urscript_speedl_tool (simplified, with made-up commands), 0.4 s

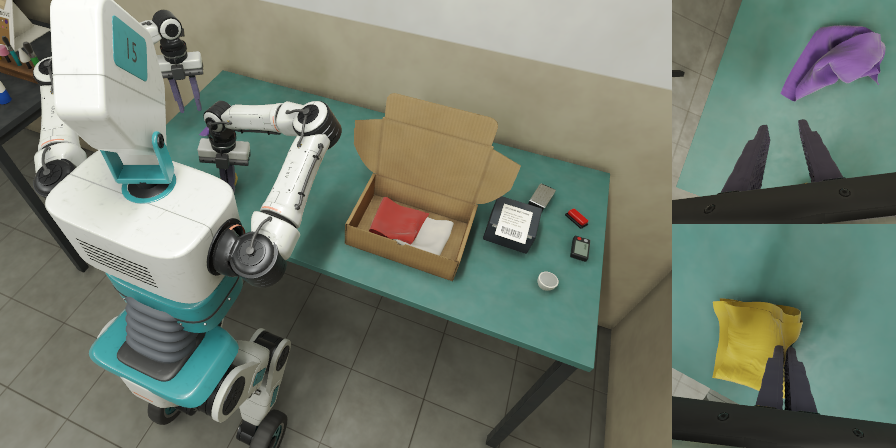R -302 985 933, -8 100 0, 100 8 -2, 4. L -439 880 1177, 0 100 0, 98 0 19, 40. Base. Camera 1018, 0 77 63, 100 -1 0

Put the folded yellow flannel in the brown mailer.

right: speedl(in_tool([0.000, -0.016, -0.052, -0.14, 0.00, 0.04]), a=5)
right: rq_move(244)
left: speedl(in_tool([0.000, 0.000, 0.000, 0.00, 0.00, 0.00]), a=5)
left: rq_move(176)
set_base([0.000, 0.000, 0.000])
